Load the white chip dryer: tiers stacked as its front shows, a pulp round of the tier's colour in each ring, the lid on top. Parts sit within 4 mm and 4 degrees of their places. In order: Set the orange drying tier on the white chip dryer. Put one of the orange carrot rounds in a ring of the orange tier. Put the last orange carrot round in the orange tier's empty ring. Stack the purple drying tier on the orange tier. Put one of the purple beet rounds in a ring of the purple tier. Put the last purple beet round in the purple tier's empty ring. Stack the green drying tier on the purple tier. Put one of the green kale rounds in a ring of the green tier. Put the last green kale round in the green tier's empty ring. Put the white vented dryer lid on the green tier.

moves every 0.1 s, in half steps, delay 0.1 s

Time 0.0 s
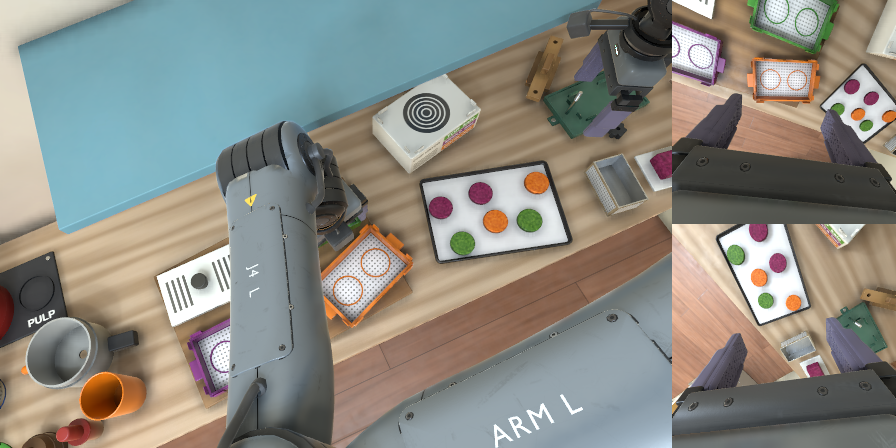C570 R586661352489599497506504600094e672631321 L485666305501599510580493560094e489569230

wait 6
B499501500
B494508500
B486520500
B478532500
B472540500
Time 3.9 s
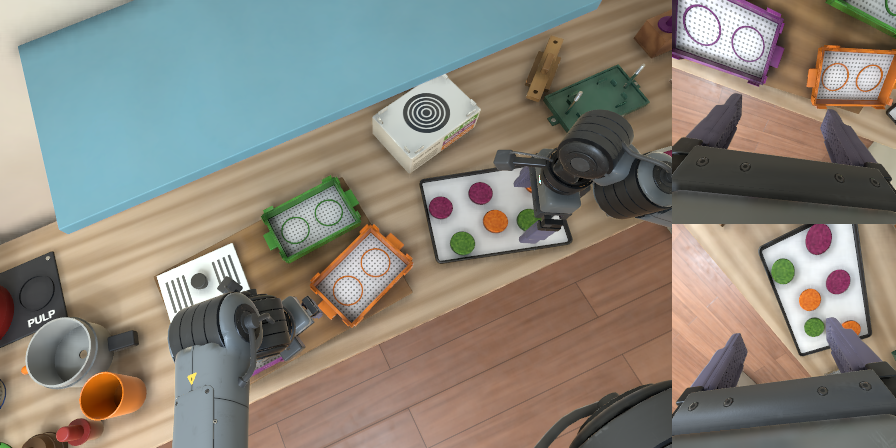C570 R566691320489599497506504600094e652658287 L465697272501599510580493560094e469598198

R500538500e500540500 L500538500e500538500
R500538500e500540500 L500538500e500538500
R500534500e500540502 L500534500e500536500
R500524500e499538506 L500524500e498530500
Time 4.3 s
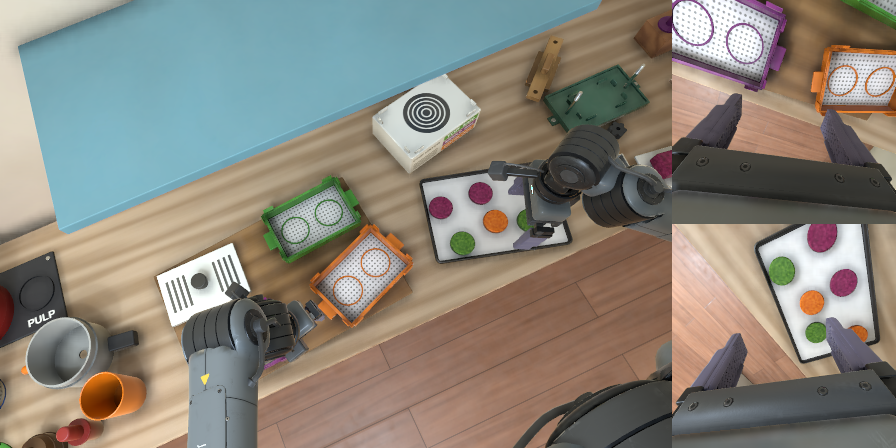C570 R566700320489599497506504600094e652667287 L465706272501599510580493560094e469606198

R500512500e499522506 L500512500
hold
hold
hold
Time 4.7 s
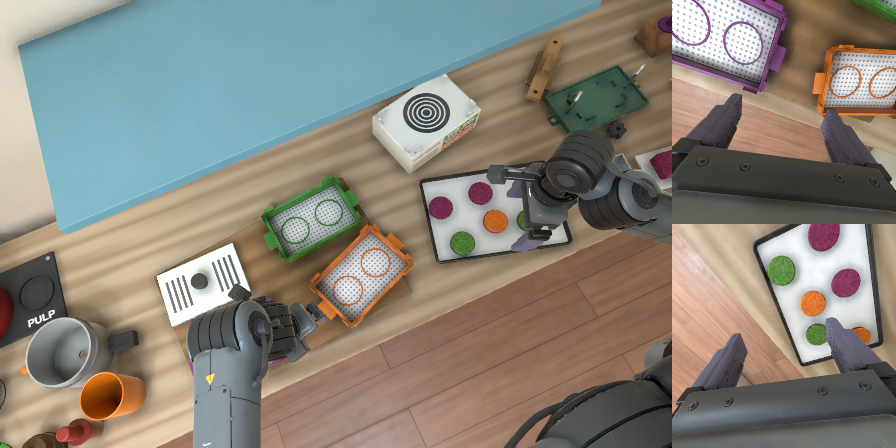C570 R566702320489599497506504600094e651672288 L465708272501599510580493560094e469610197

hold
R500504502503486503496 L504504507505498505460
R499506504508468508500 L509508513511498513460
R501510504513446513500 L518514519520496521460
R501512504519428517500 L523516524526492527500
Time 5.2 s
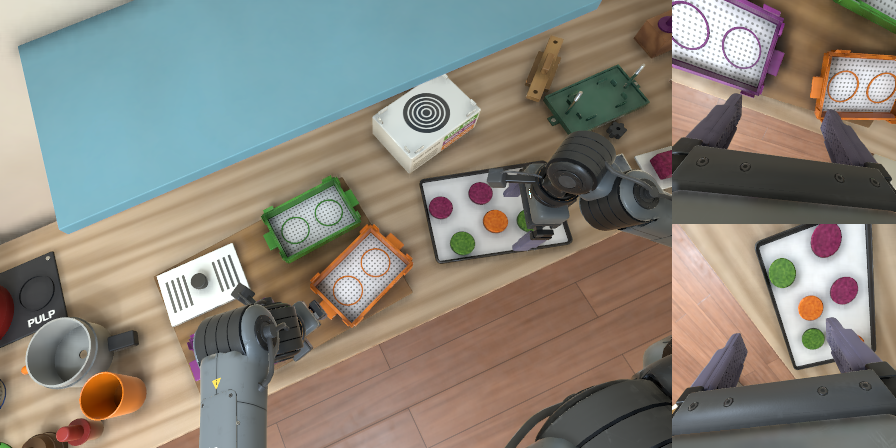C570 R566703320487599499494501600094e652672286 L466709274497599514580494560094e470611195

R501512504523424516496 L522518528530492530460
R501512506526426512496 L520518527530492530467e577556436
R498510508526430510496 L521518526528492529500e580556443
R501508506525436508496 L519518523528492527500e569546461
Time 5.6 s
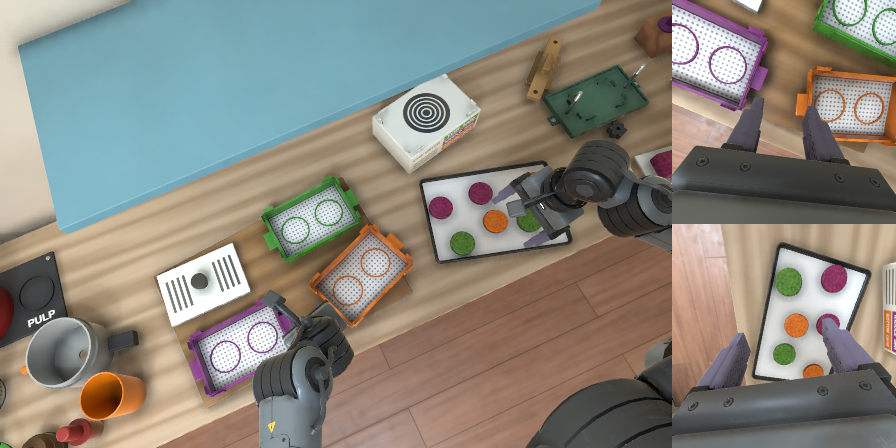C570 R566705322475597504443482580086e656672275 L470712279475591533577497564040e482621183

R501508506525440508496 L516516520526494527500e559544477
R499510506529436507496 L512518517526494527500e562556488
R501512506535424507496 L516520518530494530500
R502512509542416506496 L518518519528494529500
